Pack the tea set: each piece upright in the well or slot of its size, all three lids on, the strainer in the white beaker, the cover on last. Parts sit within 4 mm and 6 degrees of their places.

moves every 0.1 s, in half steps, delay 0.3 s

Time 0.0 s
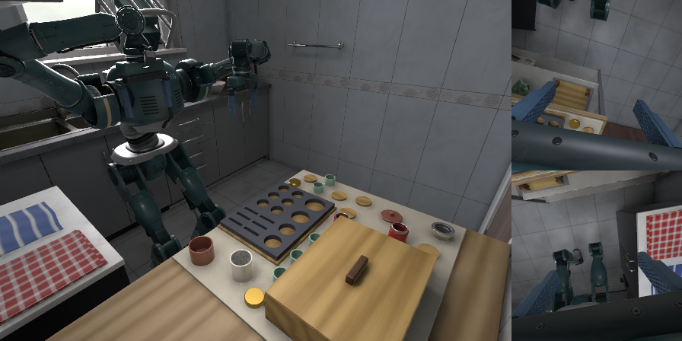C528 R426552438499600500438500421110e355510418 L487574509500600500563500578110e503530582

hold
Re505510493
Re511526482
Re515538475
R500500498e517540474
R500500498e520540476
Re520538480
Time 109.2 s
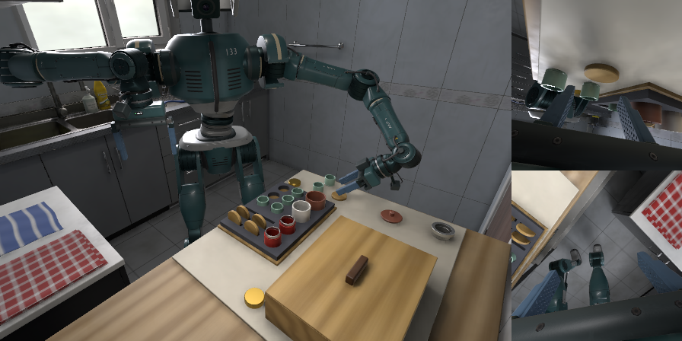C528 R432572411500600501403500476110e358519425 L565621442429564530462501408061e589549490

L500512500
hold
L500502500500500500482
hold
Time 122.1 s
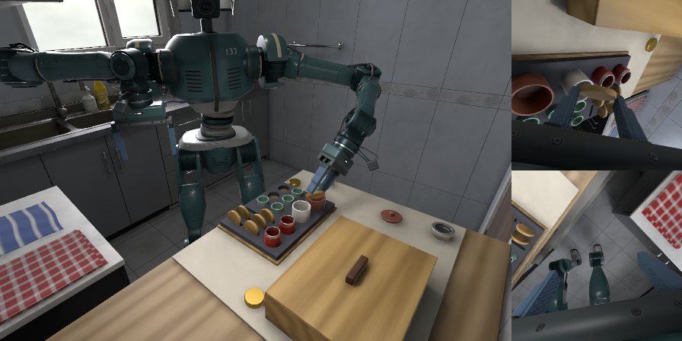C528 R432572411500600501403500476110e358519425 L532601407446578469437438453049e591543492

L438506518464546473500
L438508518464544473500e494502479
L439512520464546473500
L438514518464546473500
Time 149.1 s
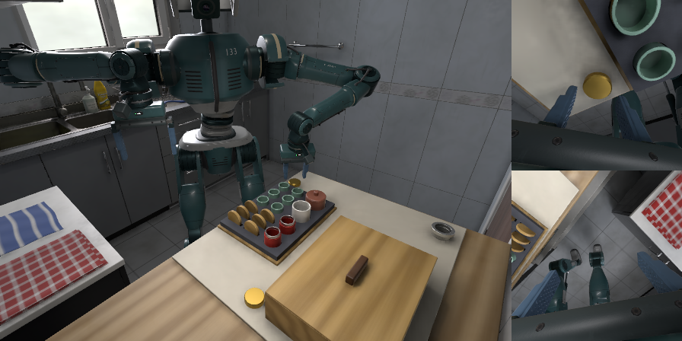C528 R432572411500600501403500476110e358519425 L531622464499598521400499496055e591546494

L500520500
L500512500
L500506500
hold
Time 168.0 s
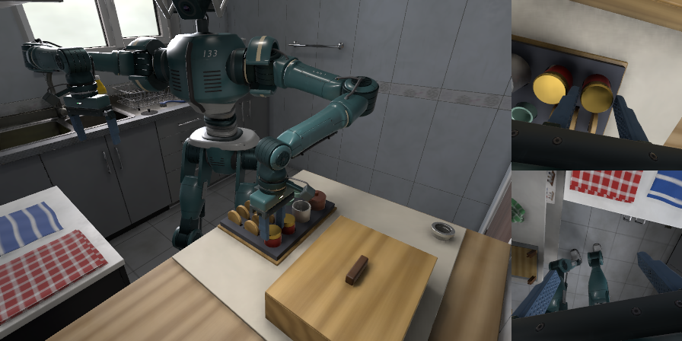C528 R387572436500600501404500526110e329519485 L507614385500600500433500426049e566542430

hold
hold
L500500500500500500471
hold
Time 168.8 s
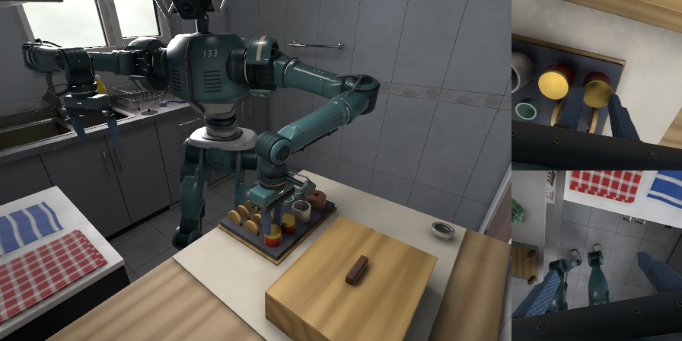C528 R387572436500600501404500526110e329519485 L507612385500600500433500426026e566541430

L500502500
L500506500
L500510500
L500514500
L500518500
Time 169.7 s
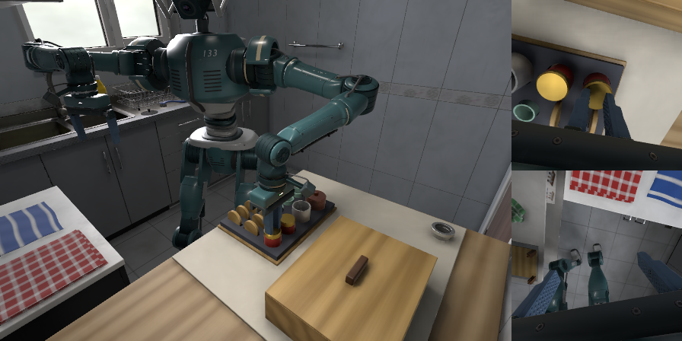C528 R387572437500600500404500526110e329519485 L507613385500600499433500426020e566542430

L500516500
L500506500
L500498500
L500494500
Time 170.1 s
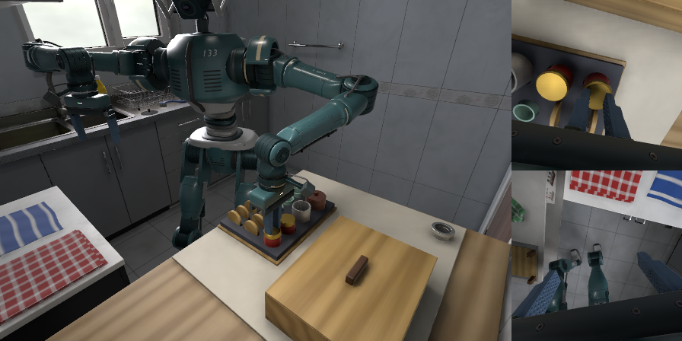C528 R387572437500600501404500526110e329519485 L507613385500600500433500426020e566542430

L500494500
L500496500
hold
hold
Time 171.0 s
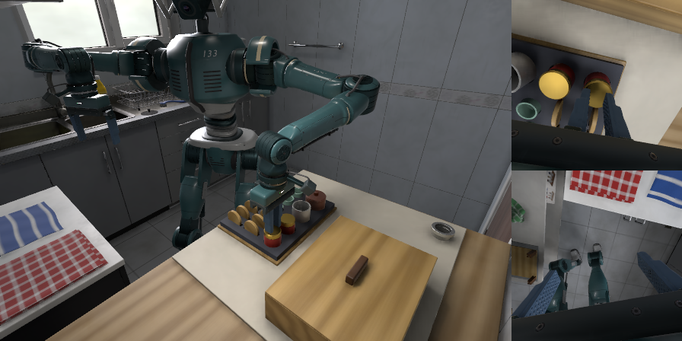C528 R387572436500600501404500526110e329519485 L510609385500600500435500424020e569540433

L608496509500458500510
L609500507500456500500
L607502507500456500510
L609506507502458500500
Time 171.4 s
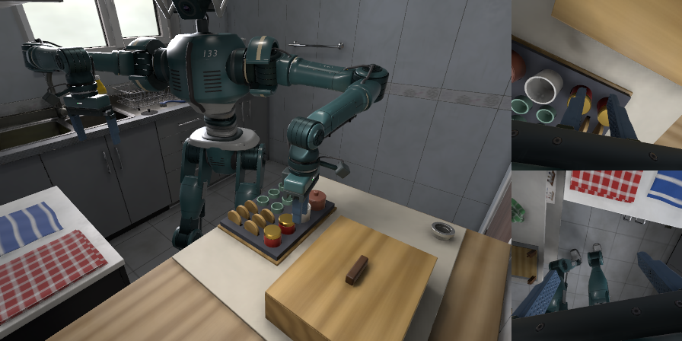C528 R387572436500600501404500526110e329519485 L530605387500600500459500409035e578536446

L609506507500458500510
L607508507500456500500
L609510507500456500506
L607512507500458500500
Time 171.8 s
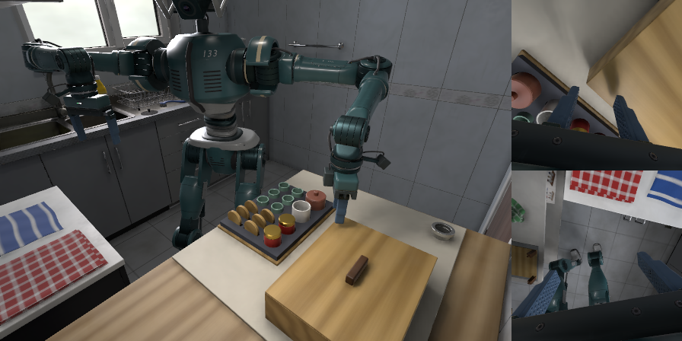C528 R387572436500600501404500526110e329519485 L554606388500600500490500400054e584532457

L607514507500458500500
L607514507500458500500
L607516507500458498500
L606518508500458498500
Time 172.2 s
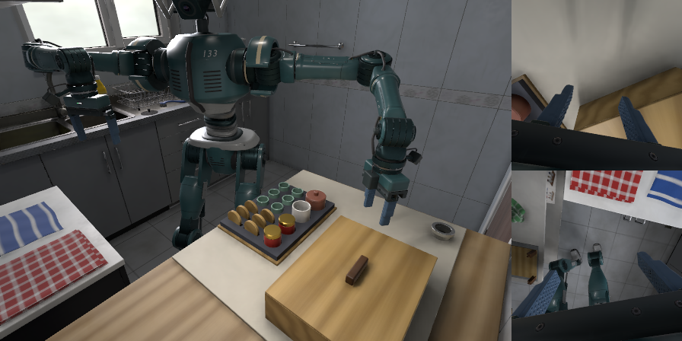C528 R387572436500600501404500526110e329519485 L578608390499600500524500403065e585530462

L606520508500458500500
L605524506500460500500
L597526505500462498500
L570528504500472498500
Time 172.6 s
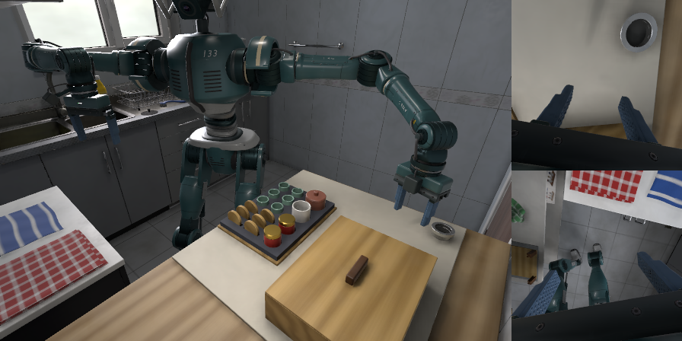C528 R387572436500600501404500526110e329519485 L602612392499600500554500416065e585532460

L543528502500484498500
L520518498500492498500
L506506499
hold
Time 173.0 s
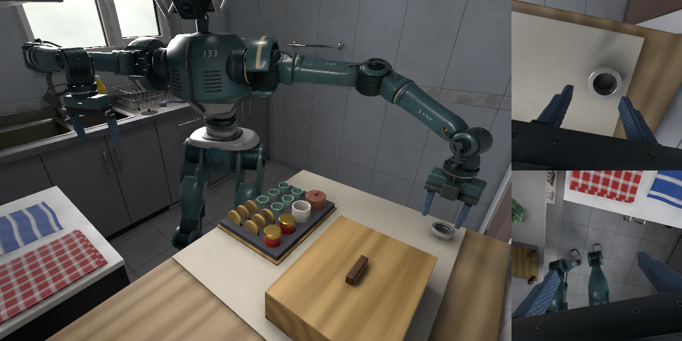C528 R387572436500600501404500526110e329519485 L620618394499600500572501431065e581537452

hold
L500510500
L500518498502502500500
L500524498
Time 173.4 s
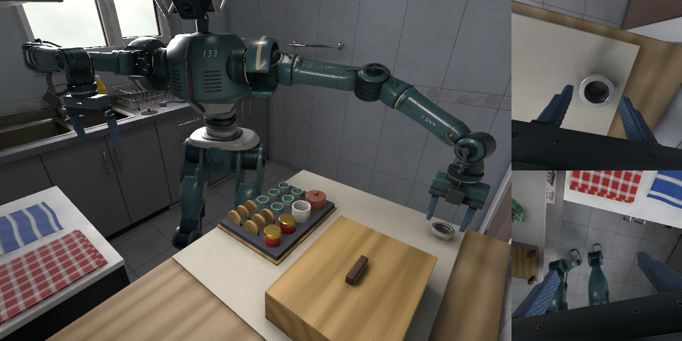C528 R387572436500600501404500526110e329519485 L622619394500600500574500433065e581538451

L498524498
L500516500
L500508500
hold
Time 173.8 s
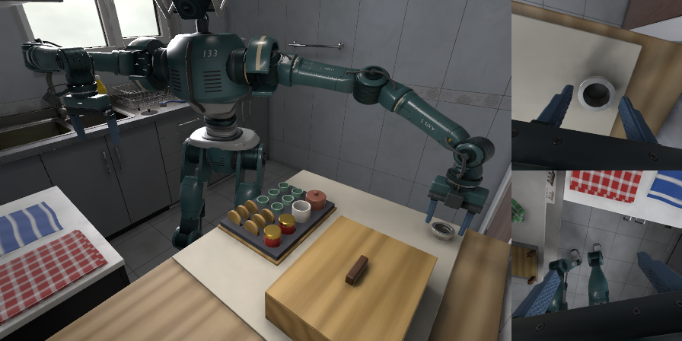C528 R387572436500600501404500526110e329519485 L622623393500600501573501432065e579541449

L500502500500500500483
hold
hold
hold
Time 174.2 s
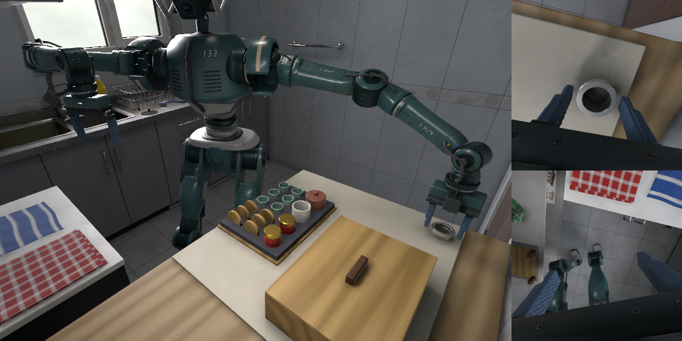C528 R387572436500600501404500526110e329519485 L622625394500600501573500432065e579541448

L498496498
L488480502500504500494
L473464505500512500500
L445458511500528500500
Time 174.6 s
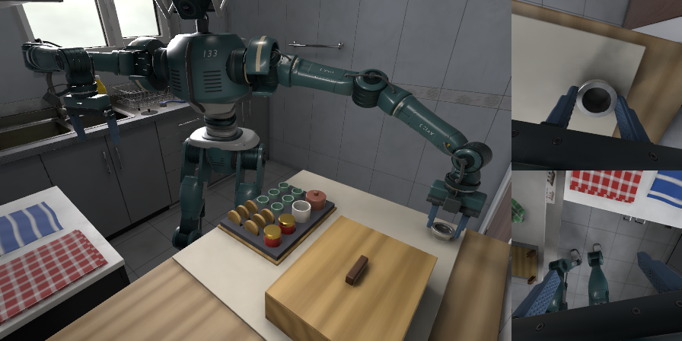C528 R387572436500600501404500526110e329519485 L622625394500600501573500432052e579541448

L418460516500540500500
L406466519500546500500
L403472517500548502500
L402476518502548502500
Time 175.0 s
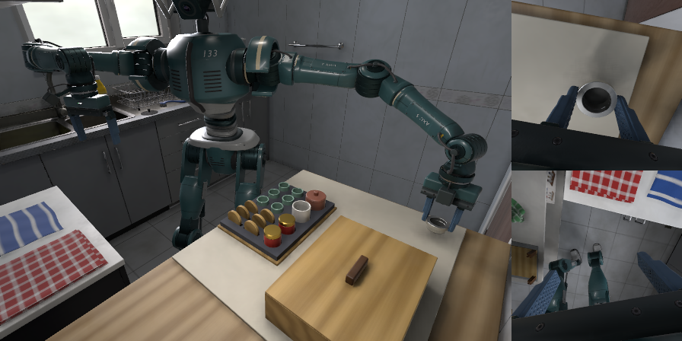C528 R387572436500600501404500526110e329519485 L613618395501600501562500422052e584532460

L402478518502548502500
L400480518500548502500
L400482520500548502500
L402484518500548500500
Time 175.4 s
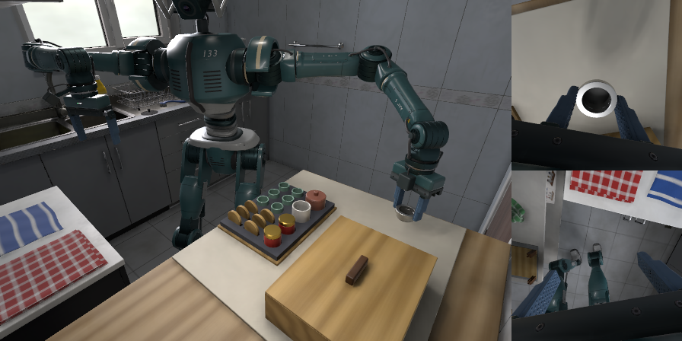C528 R387572436500600501404500526110e329519485 L591611399501600500531500405052e586526469

L402486518500548500500
L402486518502548502500
L402486518502548502500
L402490518500548500500
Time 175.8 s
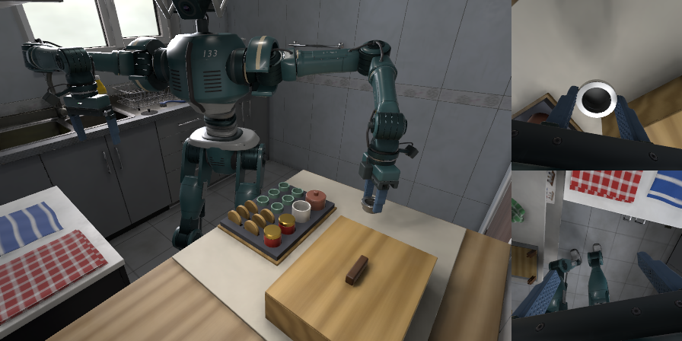C528 R387572436500600501404500526110e329519485 L569607402501600500494500400052e587524471

L400492518500550500500
L404496519500548502500
L411500516500544502500
L435512511500532500500
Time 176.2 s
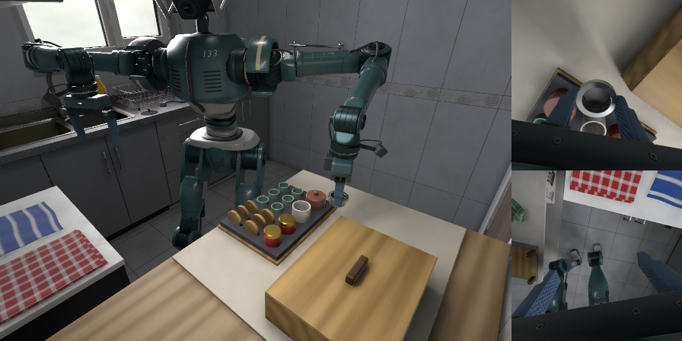C528 R387572436500600501404500526110e329519485 L547605406501600500458500409052e586527466

L460518506500518500500
L482514504
L494506501500502500500
hold
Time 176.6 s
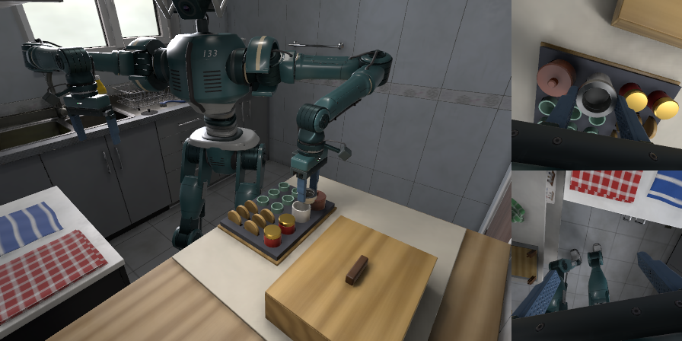C528 R387572436500600501404500526110e329519485 L530606409501600500434500425052e584532458

hold
hold
hold
L502500500
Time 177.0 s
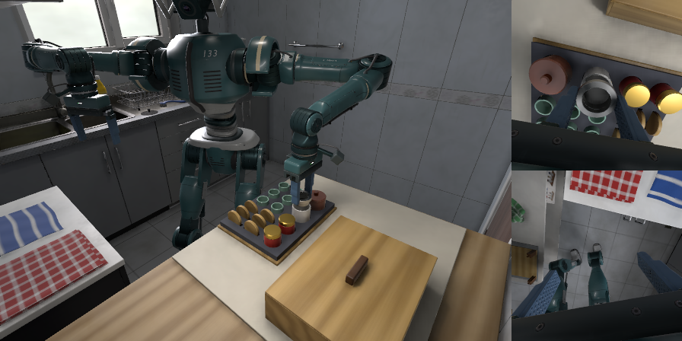C528 R387572436500600501404500526110e329519485 L529607409500600500432500426052e584532458

hold
L502500500
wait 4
L500504500
L500508500
L500510500
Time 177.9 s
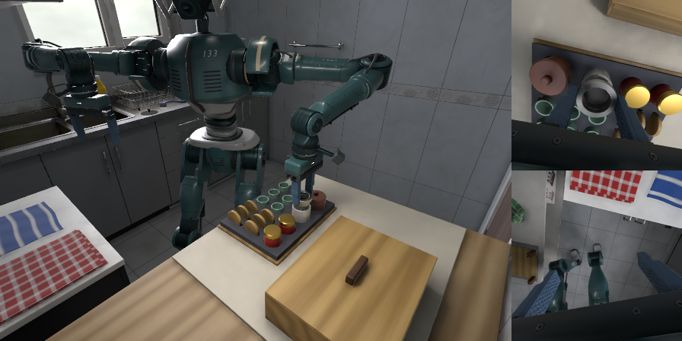C528 R387572436500600501404500526110e329519485 L529607409500600500432500426052e584532458

L500510500
L500510500
L500510500
L500510500
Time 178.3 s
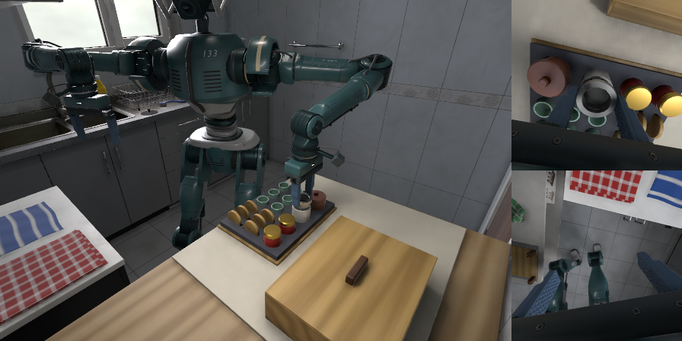C528 R387572436500600501404500526110e329519485 L529609409500600500432500426052e584533457

L500510500
L500510500
L500510500
L500510500
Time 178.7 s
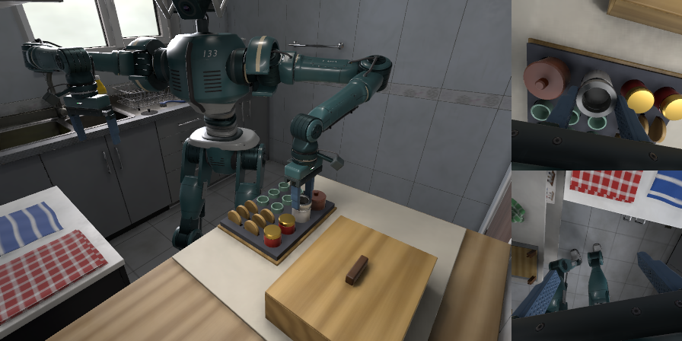C528 R387572436500600501404500526110e329519485 L529611409500600500432500426052e583533457

hold
L500502498
hold
hold
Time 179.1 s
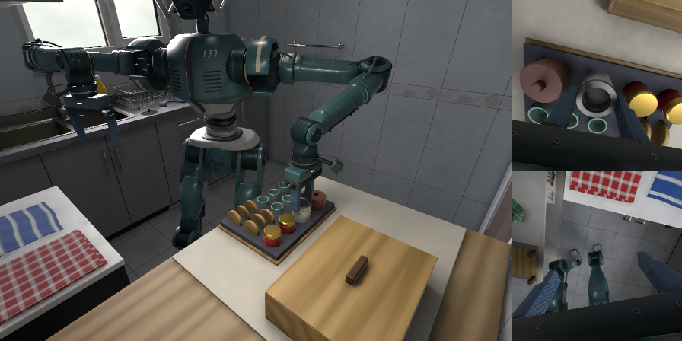C528 R387572436500600501404500526110e329519485 L529613409500600500432500426052e583534456

L500502500500500500510
L500502500500500500507
L502500500
hold
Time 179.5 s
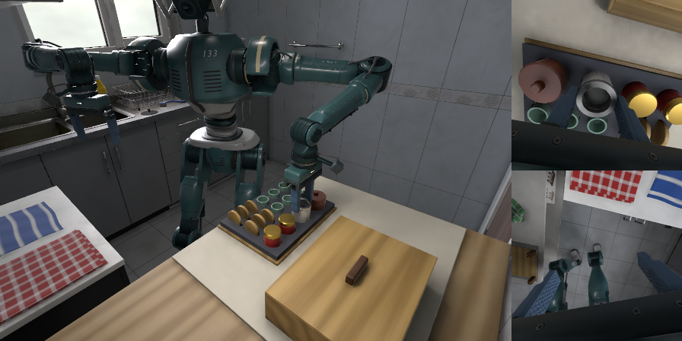C528 R387572436500600501404500526110e329519485 L529613409500600500432500426053e583534456

L500496500
L500478500
L495460497500500500486
L474464473
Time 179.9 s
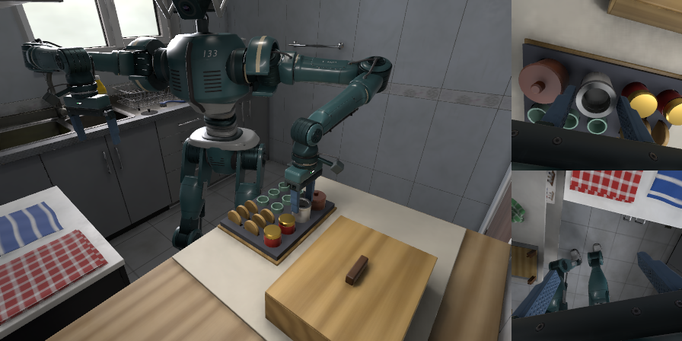C528 R387572436500600501404500526110e329519485 L529613409500600500432500426059e583534456

L451482447502500500470
L438498433
L435508429e449536420
L438514433e447534429
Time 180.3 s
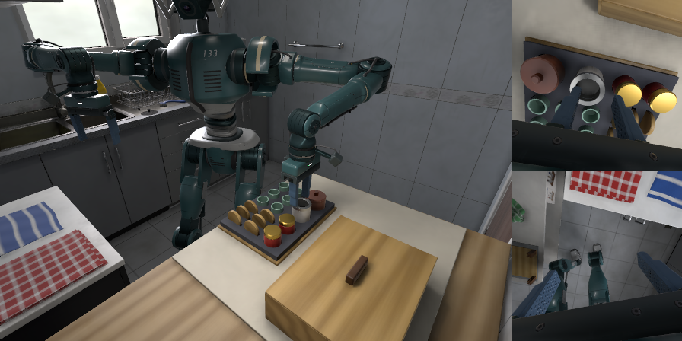C528 R387572436500600501404500526110e329519485 L524606403500600500432500426036e581537451

L445518440498500500500e448534441
L461524457e462524461
L476522474
L489512488
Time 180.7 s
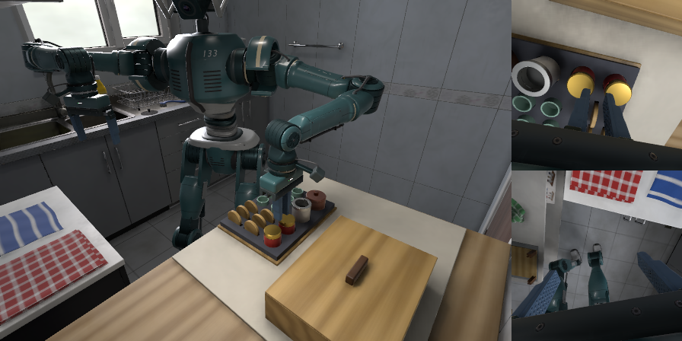C528 R387572436500600501404500526110e329519485 L510609388500600501432501426020e569545435

hold
L500500500
hold
hold
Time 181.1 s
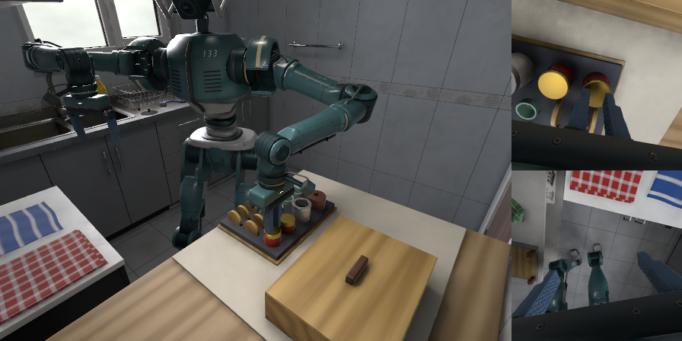C528 R387572436500600501404500526110e329519485 L507612385500600500432500426020e566547431

L500506500
L500512500
L500516500
L500516500
L500524502
L500530502
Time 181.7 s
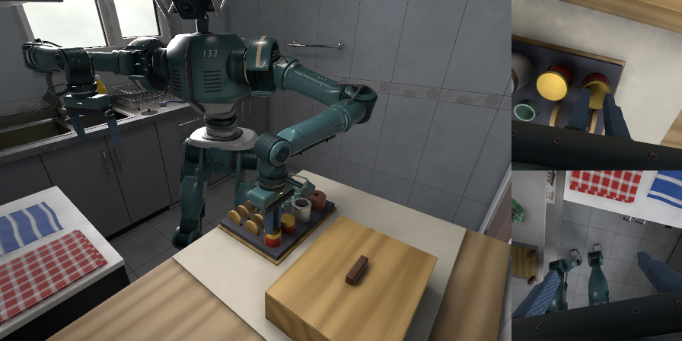C528 R387572436500600501404500526110e329519485 L507613385500600500432500426020e566548431

L500532502
hold
hold
hold
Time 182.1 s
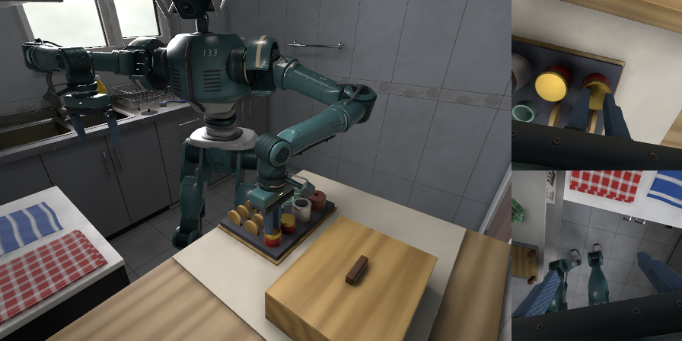C528 R386572437500600500404500526110e329519485 L507613385500600499433500426020e566548431

hold
L502530502
L500518502
L500506502
L500498502
L500492502
L500490502
